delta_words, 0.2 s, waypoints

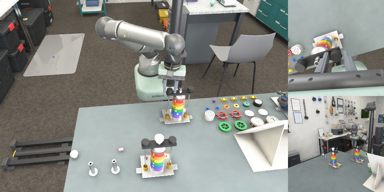R 113 589 703, 0 100 0, -99 0 13, 34. Camera 789, 0 66 75, 100 0 0

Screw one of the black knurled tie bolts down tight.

R right 0 close 34
